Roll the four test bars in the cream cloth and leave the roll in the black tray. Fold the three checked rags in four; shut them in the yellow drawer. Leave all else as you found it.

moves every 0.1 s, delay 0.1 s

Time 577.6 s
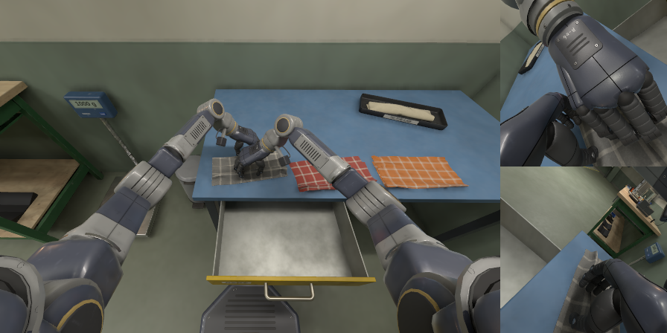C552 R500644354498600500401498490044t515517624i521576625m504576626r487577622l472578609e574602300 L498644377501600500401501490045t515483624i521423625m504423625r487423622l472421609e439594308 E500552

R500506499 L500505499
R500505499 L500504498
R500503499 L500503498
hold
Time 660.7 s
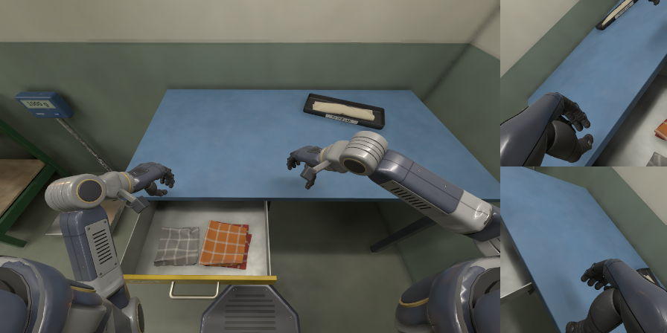C552 R540621337500600499455500589069t515505625i521589626m504589625r487589622l473588609e617584272 L435625326505599513465514407011t515464623i521439624m504436625r488438622l473436609e431632243 E500552

R499499499 Lt502485495i500508498m500505499
Lt500505502i500498501m500499501
Lt499512504m500499501
R500500499 Lm500499501
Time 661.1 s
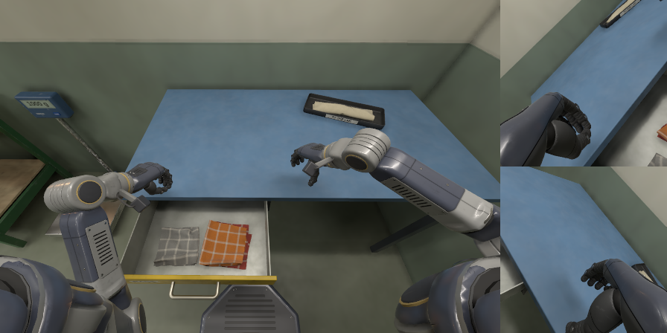C552 R542621339500600500457500590070t515504625i521589626m504589625r487590622l473588609e618584272 L435625326505599513467514407000t516456621i521443624m504440624r488438622l473436609e431632243 E500552

B497500500
B488503500
B475507501
B462510501
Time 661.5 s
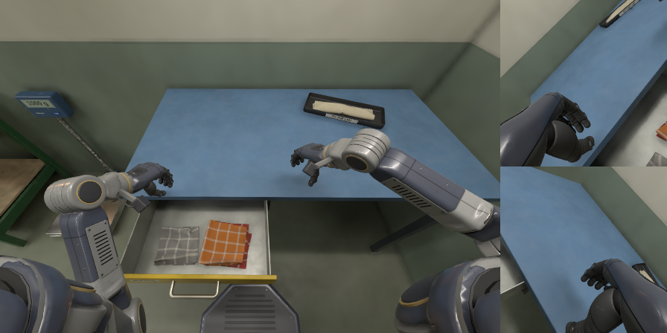C552 R542621338500600500457500590070t515504625i521589626m504589625r487590622l473588609e617584270 L435625326505599513467514407014t515467624i521439625m504438625r488438622l473436609e431631241 E500552

B452513501
B445515501
B442516502
B442515502
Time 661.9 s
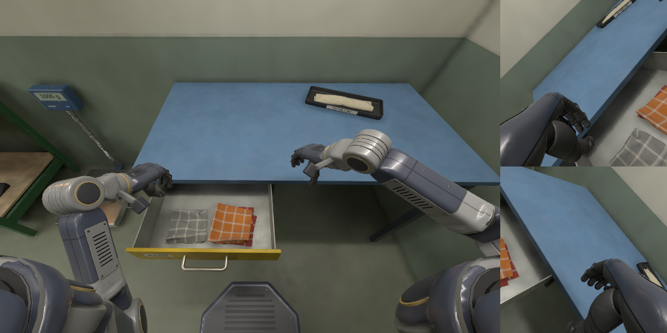C552 R542621338500600500457500590070t515504625i521589626m504589625r487590622l473588609e618584271 L435625326505599513467514407014t515467624i521439625m504439625r488438622l473436609e432632243 E500552

B446515502
B451513501
B460511501
B471508501
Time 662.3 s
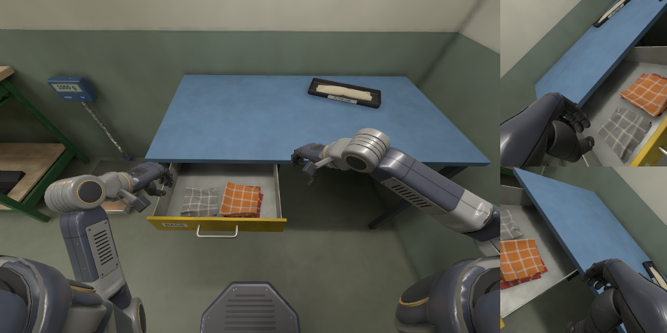C552 R542621339500600500457500590070t515504625i521589626m504589625r487590622l473588609e618584273 L435625327505599513467514407014t515467624i521439625m504439625r488438622l473436609e431632244 E500552

B483505501
hold
hold
hold
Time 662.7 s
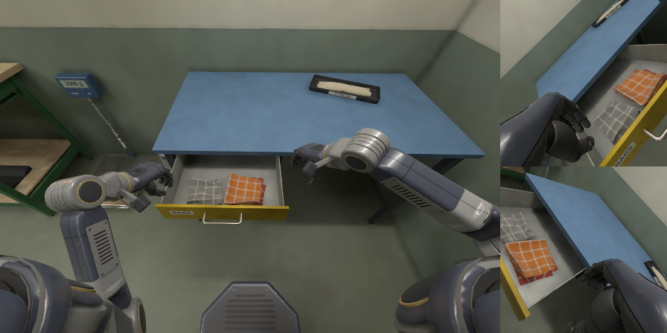C552 R542621339500600501457499590070t515504625i521589626m504589625r487590622l473588610e618584273 L435625327505599514467515407014t515467624i521439625m504439625r488438622l473436609e432632245 E500552

hold
hold
hold
hold
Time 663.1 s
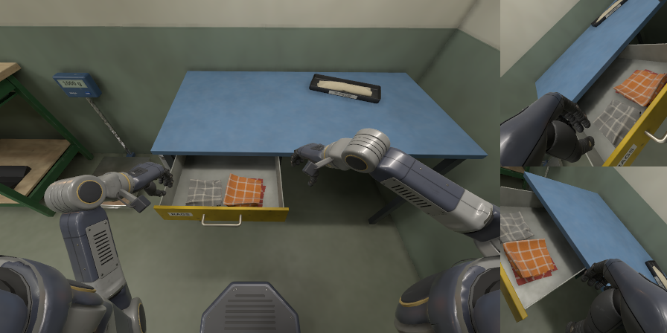C552 R542621339500600500457500590070t515504625i521589626m504589625r487590622l473588610e618584271 L435625326505599513467514407014t515467624i521439625m504439625r488438622l473436609e431632243 E500552

hold
hold
hold
R494506488503503501500t500504500i500496500m500495500r500495500l499499500
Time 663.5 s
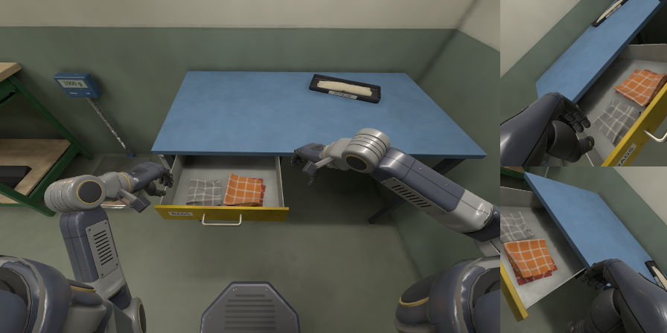C552 R542621339500600500457500590070t515504625i521589626m504589625r487590622l473588610e618584272 L435625326505599513467514407014t515467624i521439625m504439625r488438622l473436609e431632243 E500552

R488513478507506502500t500508500i500492500r500491500l499498500
R485515475508507502500t500509500i500496500m500495500r500495500l499499499
R485515476508507502500i500493500m500492500r500493500l499498499
R485516479508507502500t500504500m500495500l499496498
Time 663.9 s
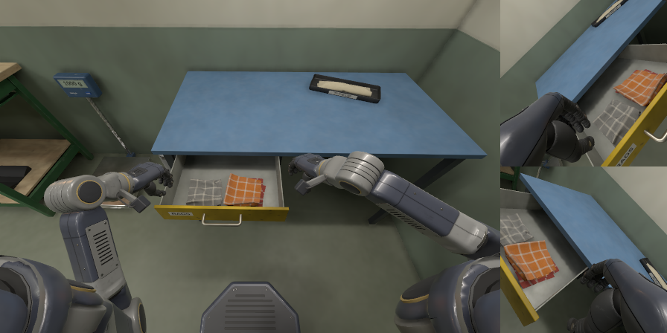C552 R538626332498600508464492593058t515511625i521583626m504584625r487583622l473583611e616593266 L435625326505599513467514407014t515467624i521439625m504439625r488438622l473436609e431632243 E500552

R485517480508507502500t500507500i500492500m500492500r500491500
R485517482508507502500t500510500r500495500l500493499
R485517483508507502500t500511500i500491500m500491500r500492500l500493500
R485518485508507502500t500510500i500492500m500489500l500489500
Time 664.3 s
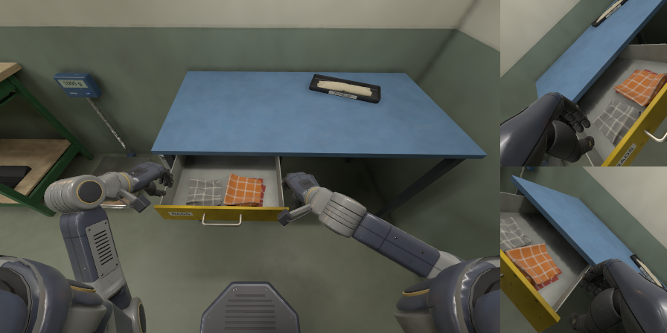C552 R531633324496598521475479595041t515519625i521575626m504576626r488575622l473577609e610606256 L435625326505599513467514407014t515467624i521439625m504439625r488438622l473436609e431632243 E500552

R485518487507506502500t500503499i500496499m500497499r500493500l500494500
R483519489507505502500t500502500i500496500m500497500r500497500l500498500
R482519490506503501500t500504500i500495500m500495500r500494500l500495500
R481520491506502500500t500503500m500495500r500494500e490507512
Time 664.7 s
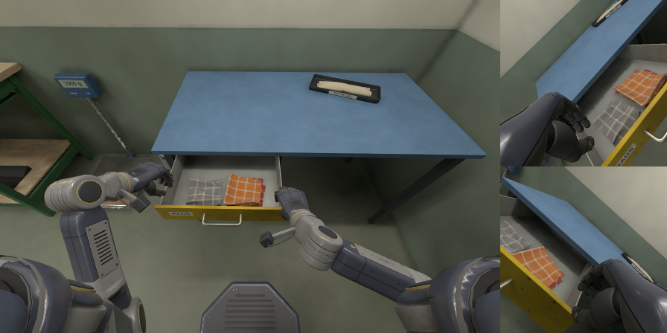C552 R524641319495595532485468593026t515527624i521568625m504568625r488567622l473568609e604613249 L435625326505599513467514407014t515467624i521439625m504439625r488438622l473436609e431632243 E500552

R481522491506503500500t500505500i500494500m500494500r500494500l500495500e490505523
R480522491506503501500t500504500i500495500m500495500r500495500l500496500e487507523
R480522492506502501500t500504500i500494500m500495500r500495500l500495500e484509521
R482521493506502500500t500505500m500495500e482509519
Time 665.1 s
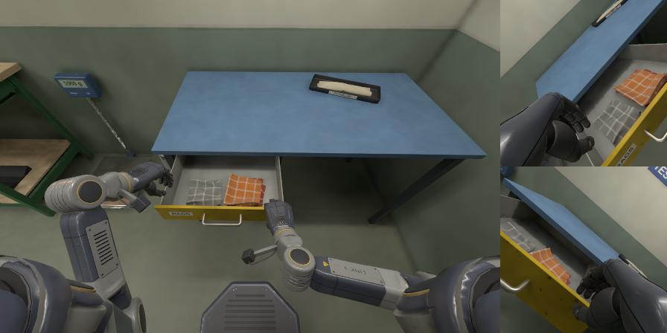C552 R515651315495591541489459591014t515532625i521561626m504561626r487560622l473562609e599617256 L435625326505599513467514407014t515467624i521439625m504439625r488438622l473436609e431632243 E500552

R484521494506503500500t500502499i500498499m500499499r500494500l500495500e480509515
R486520495506503501500t501509497i500495498m500497499r500494500l500495500e481508510
R489518497505502501500t500504500i500495500m500495500l500495500e484507506
R493516501503501501500t500501501i500497501m500496501r500497499e488505507
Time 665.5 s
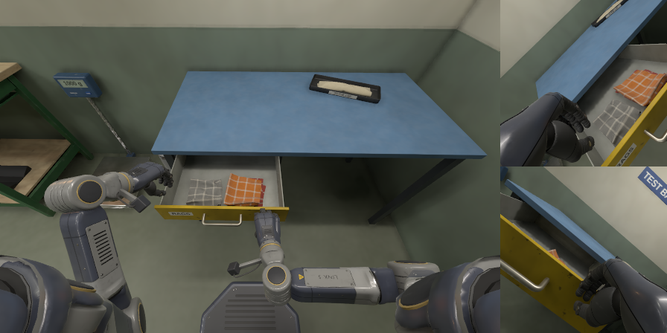C552 R508660313496587549493451587004t515537623i521556625m504557625r487554622l472556609e590621263 L435625326505599513467514407014t515467624i521439625m504439625r488438622l473436609e432632243 E500552

R495515504502501500500t499500502i500497501m500496501e491502509
R497514507t500503501i500497500m500497500e493502506
R498512509501500500500t500502499m500498499
R499507506t501511496i499493497m500496498
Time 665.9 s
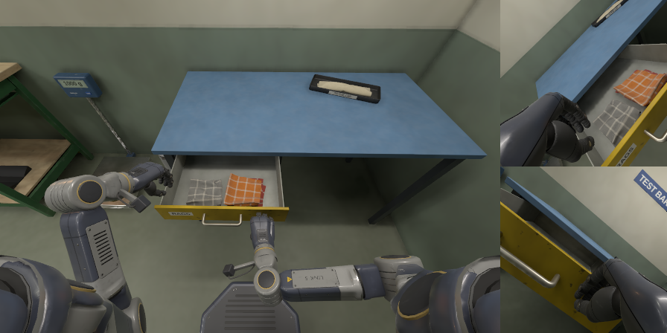C552 R505667315497585552494447585000t515540625i521552626m504552626r487551621l472553609e586622266 L435625326505599513467514407014t515467624i521439625m504439625r488438622l473436609e432632243 E500552

Rt501517493i499490496m500495498
Rt502517493
Rt501507498i499495499m500499500
Rt501502500i499497499m501500500
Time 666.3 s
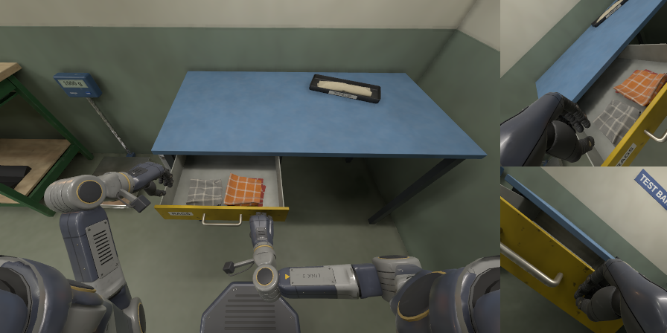C552 R505669317497585553494447585000t515544623i522551626m504549625r487551621l472553609e585623266 L435625326505599513467514407014t515467624i521439625m504439625r488438622l473436609e431632243 E500552

hold
R500500500t501502499i500497499
R499499500
hold
Rt500504499
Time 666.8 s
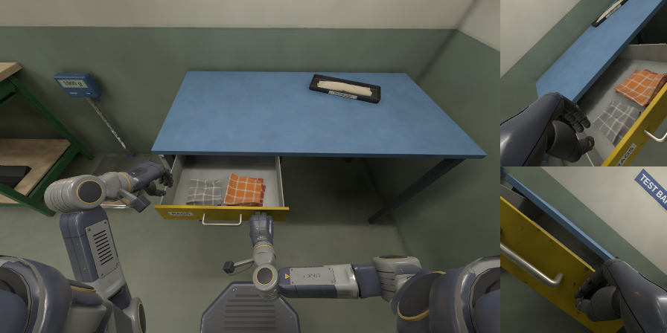C552 R505669317497585553494447585000t515541624i521551626m505549625r487551621l472553609e585623266 L435625326505599513467514407014t515467624i521439625m504439625r488438622l473436609e431632243 E500552

hold
hold
R501500504501500500500
R501500509502500500500
R500500512502501500500t500503499
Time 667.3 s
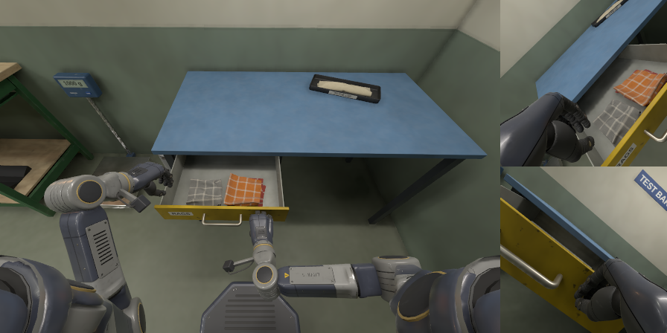C552 R505669319497584554494446584000t515542624i521551626m505550625r487551621l472553609e585623266 L435625326505599513467514407014t515467624i521439625m504439625r488438622l473436609e431632243 E500552

R501500514502501501500
R501500518503501500500
R501500521503501500500
R501500524502501500500
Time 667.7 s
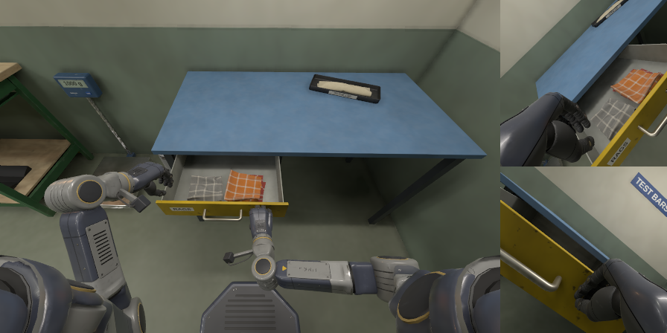C552 R505669326497582557496443582000t515541624i521551626m505548625r487551621l472553609e584623266 L435625327505599513467514407014t515467624i521439625m504439625r488438622l473436609e431632243 E500552

R502499526502501500500
R502499529503501500500
R501500531503501500500
R502499532502501500500
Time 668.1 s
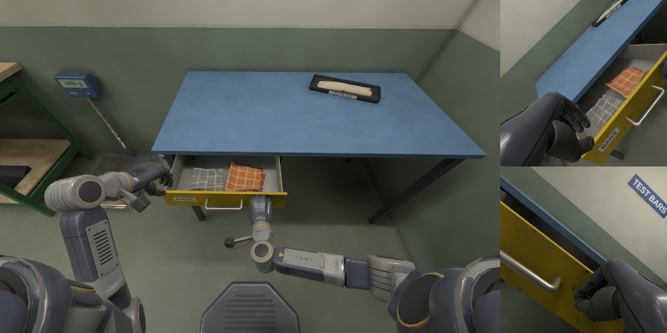C552 R505669337498580560497440580000t515541624i521551626m505547624r487551621l472553609e581624266 L435625327505599513467514407014t515467624i521439625m504439625r488438622l473436609e431632243 E500552

R502499533502501501500m499502501
R502499534503501501500
R502500534503501500500
R502500534503501500500
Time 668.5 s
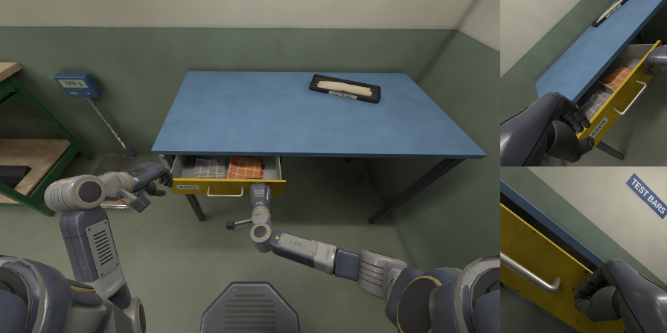C552 R505669352499578563498437578000t515541624i521551626m504547624r487551621l472553609e577625268 L435625327505599513467514407014t515467624i521439625m504439625r488438622l473436609e431632243 E500552

R502499533503501500500
R502499532503501500500
R502499530503502500500
R502499527503502500500
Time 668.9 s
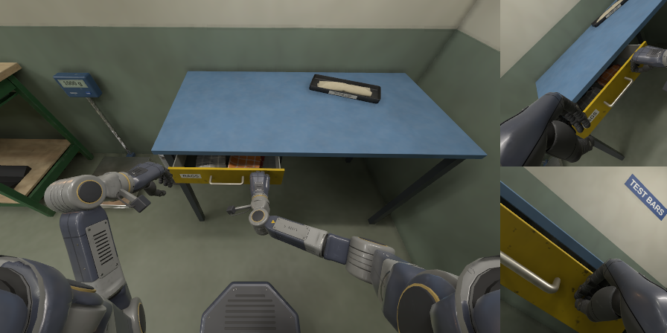C552 R505669366500575566499434575000t515541624i521551626m504547624r487551621l472553609e572624276 L435625326505599513467514407014t515467624i521439625m504439625r488438622l473436609e431632243 E500552

R502499524503501501500
R501499520503501501500t501504499
R501499516
R501499513501500500500
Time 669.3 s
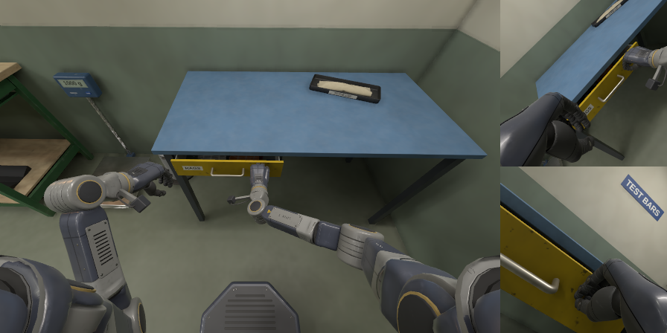C552 R506669376501573569502431572000t515541624i521551626m504547624r487551621l472553609e567621283 L435625326505599513467514407014t515467624i521439625m504439625r488438622l473436609e431632243 E500552

R501499512501500500500
R501499510
R500500508
R500500506
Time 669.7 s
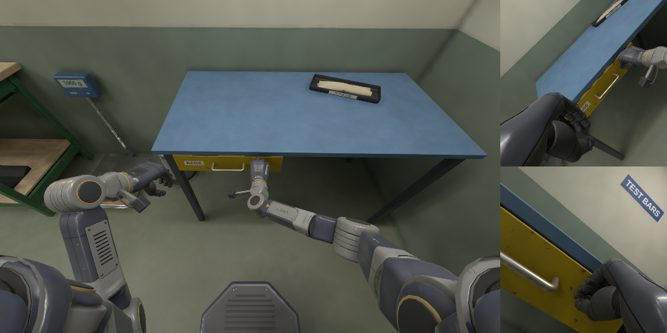C552 R506669381501572570502430572000t515541624i521551626m504549625r487551621l472553609e565619286 L435625326505599513467514407014t515467624i521439625m504439625r488438622l473436609e432632243 E500552

R501499504
R501499502t500503499
hold
hold
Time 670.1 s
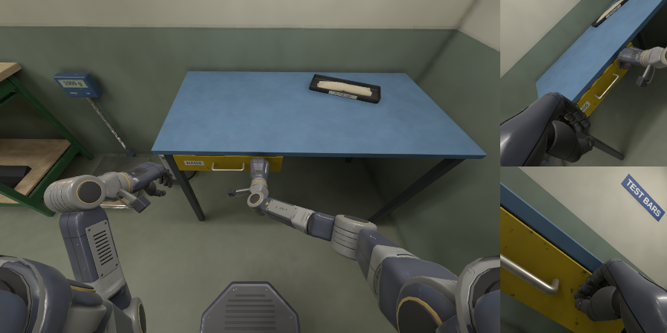C552 R506669383501572570502430572000t515541624i521551626m504547624r487551621l472553609e564618288 L435625326505599513467514407014t515467624i521439625m504439625r488438622l473436609e432632243 E500552

hold
Rm500503501
Rt501504499
hold
hold
Rt500504499
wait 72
R500500502
R500500504
hold
hold
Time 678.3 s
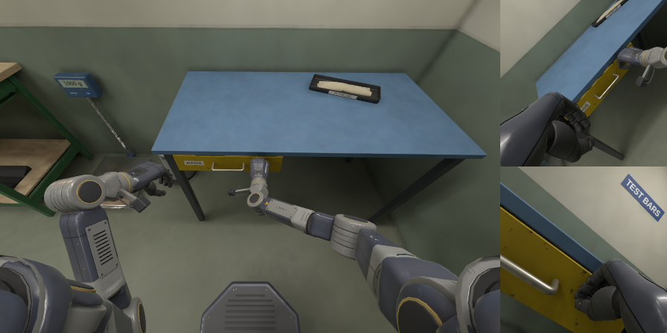C552 R506669384502572570502430572000t515540625i521550625m504546623r487551621l472553609e563618288 L435625327505599513467514407014t515467624i521439625m504439625r488438622l473436609e431632244 E500552

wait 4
Ri500499500
Rt500504499
hold
Rt500503499
Ri500501500
hold
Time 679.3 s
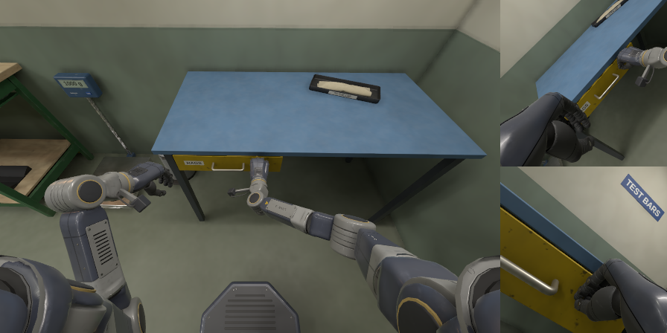C552 R506669384502572570502430572000t515540625i521549625m504545623r487551621l472553609e563618289 L435625327505599513467514407014t515467624i521439625m504439625r488438622l473436609e431632244 E500552

Rt500504498i500500499
Rt500505498i500499500
Rt500505498 Lt500501500m500499500
R501500497 Lt500507500i500494500m500494500r500494500l500494500
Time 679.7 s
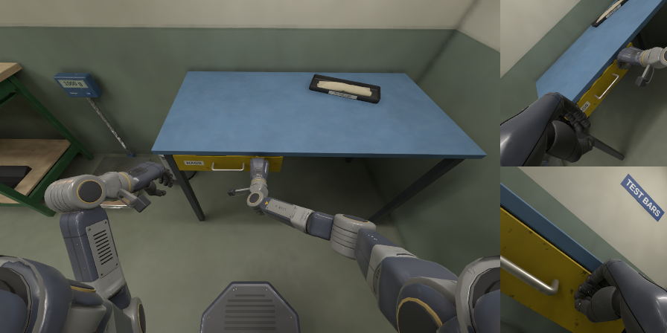C552 R506669384502572570502430572000t515540624i521550625m504545623r487551621l472553609e563618289 L435625327505599513467514407014t515467624i521439625m504439625r488438622l473436609e431632244 E500552

R501500489e507501496 Lt500504500i500497500m500497500r500497500l500497500
R501499483 Lt500508500i500492500m500493500r500492500l500493500
R501498479 Lt500505500r500495500
R500497478 Lt500508500i500492500m500492500r500492500l500492500
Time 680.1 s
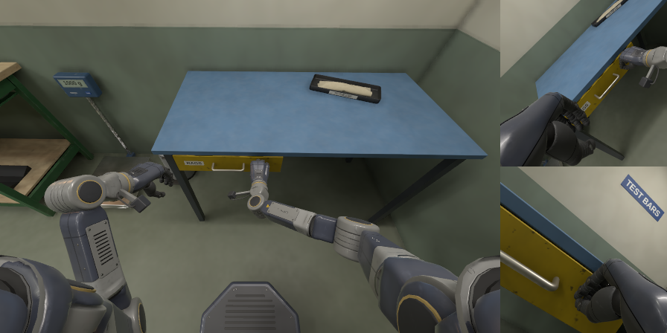C552 R506669379501572569501430572000t515541624i522551626m504549625r487551621l472553609e566619285 L435625326505599513467514407024t515473624i521434625m504434625r488433622l473431609e432632243 E500552

R500498479 Lt500507500i500493500m500493500r500493500
R501499481t500503499i500500499m500501500r500502501l500501500 Lt500507500i500493500m500493500r500493500l500493500
R501498481499500500500t500499500i500504501m500503500r500503501l500503500 Lt500505500i500494500m500494500r500494500l500493500
R501498481t500492500i500509500m500511501r500508500l500505500 Lt500507500i500494500m500494500r500494500l500493500
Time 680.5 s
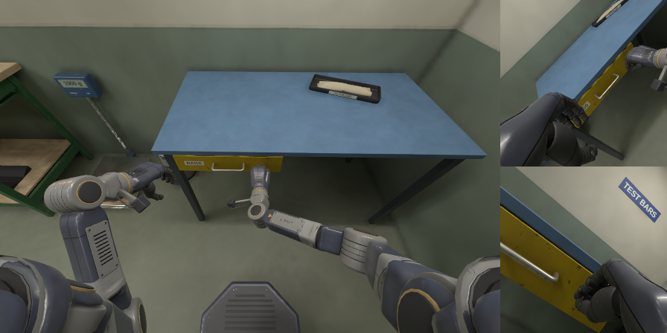C552 R506668371501572569501431572000t514541624i522551626m504550625r487551621l472553609e569622280 L435625326505599513467514407042t515482624i521424625m504424625r488424622l473423609e432632243 E500552

R501498481499500500500t500486501i501515501m500515501r500513500l500514500 Li500495500m500494500r500495500l500495500
R501497481499500500500t500493500i500508499m500508500r500507500l500506500 Lt500507500i500494500m500494500r500494500l500494500
R501498480498500500500t500493500i500509500m500507500r500506500l500506500 Lt500506500m500494500r500495500l500493499
R501498481t501496500i499505499m500505500r500505500l500506500e506503489 Lt500507500i500494500m500494500r500493500l500497500
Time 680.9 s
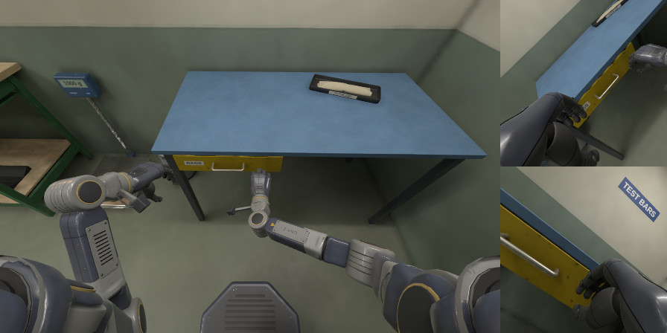C552 R506667363501573568502432573017t514530625i522562626m504563625r487562622l472564609e572625273 L435625326505599513467514407057t515489624i521417625m504417625r487417622l473414609e432632243 E500552

R501497481499500500500t501492500i499509500m500509500r500507500l500508500e507502491 Lt500507500i500494500m500495500r500496500l500495498
R502497481499500500500m500506500r500507500l500508500 Lt500507500i500493500m500494500r500493500l500495498
R502497481499500500500t500492500i500508500m500508500r500507500l500507500 Lt500508500i500493500m500495500l500495498
R502497482499500500500r500507500l500507500 Lt500507500i500493500m500493500r500492500l499493497
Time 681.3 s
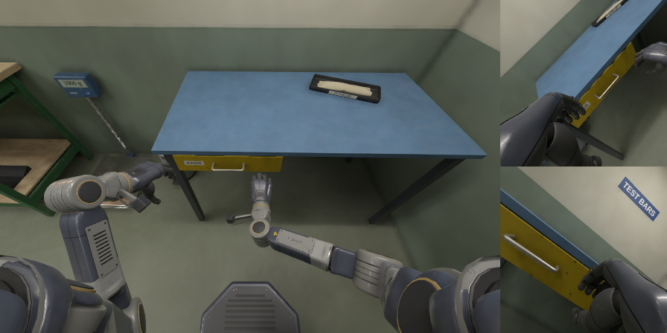C552 R507666354501575567501433575032t515524624i521570626m504571625r487569622l473572609e575626268 L435625326505599513467514407073t515497624i521409625m504410625r487410622l473409608e431632243 E500552

R502497482498500500500t500493500i500507500m500508500r500508500l500509500 Lt500507500i500494501m500496500r500494500l499494497
R502497481t500494500i500506500r500507500 Lt500506500i500493500m500492500r500492500l499493497
R502497481499500500500t500487500i500512500m500512500r500513500l500512499 Lt501508499i500493499m500490500r500491499l499491495
R501498486499500500500t500481500i500518500m500518500r500517500l500516496 Li500495498l500493497
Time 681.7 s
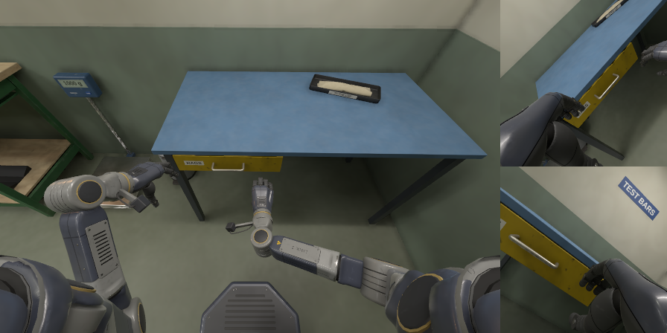C552 R507665346501576565501435576048t515516624i521578626m504579625r487579622l472582610e578626264 L435625326505599513467514407091t515507624i521400626m504402625r487400622l472403606e431632243 E500552

Rt500477499i500523499m500523500r500520500l500518493 Ll500495497
Rt500482498i500517498m500518499r500518500 Lt500501500
Rl500507497
Rr500505499
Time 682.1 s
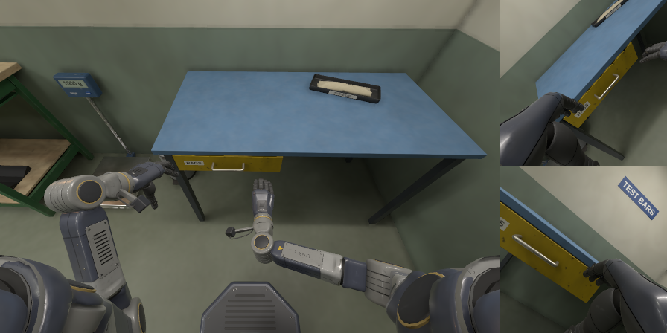C552 R508665343501577564501436577096t515492624i521604625m504603626r487602622l472602604e579626263 L435625326505599513467514407096t515512623i521399626m504394625r487394621l472396602e431632243 E500552

Rm500501500
R501499499
Rl499502499 L500499498
hold
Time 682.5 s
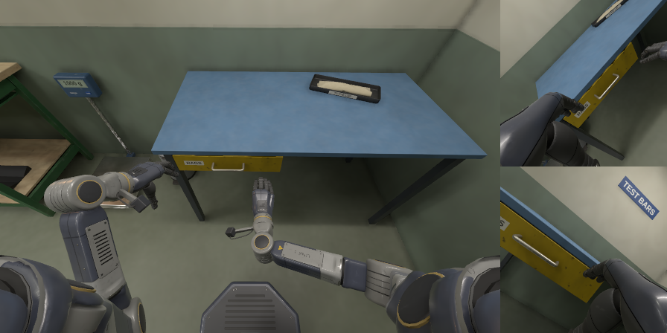C552 R508665343501577564501436577096t515488623i521601626m504607625r487607621l473603603e580626263 L435625326505599513467514407096t515512623i521399626m504394625r487394621l472395602e431632243 E500552

hold
hold
hold
hold
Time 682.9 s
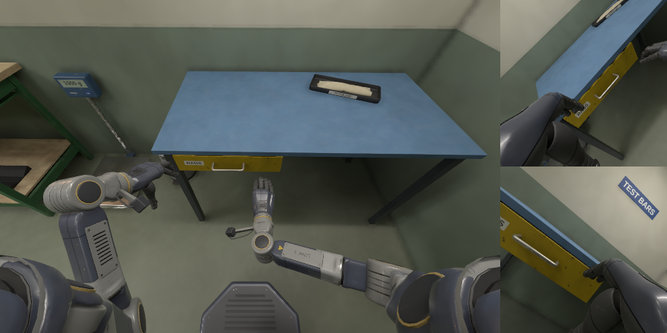C552 R508665343501577564501436577096t515488623i521601626m504607625r487607621l472605602e580626263 L435625326505599513467514407096t515512623i521399626m504394625r487394621l472395602e431632243 E500552

hold
hold
hold
hold
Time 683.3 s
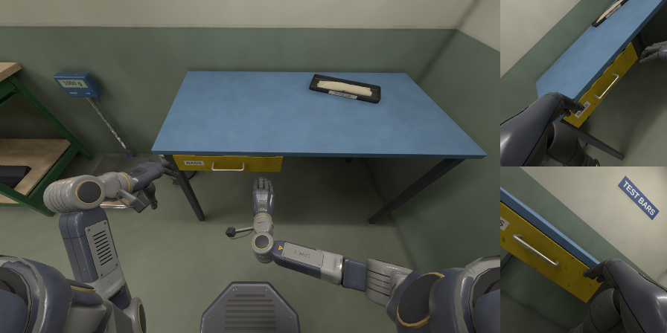C552 R508665343501577564501436577096t515488623i521601626m504607625r487607621l472605602e580626263 L435625326505599513467514407096t515512623i521399626m504394625r487394621l472396602e431632243 E500552

hold
hold
hold
hold
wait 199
done
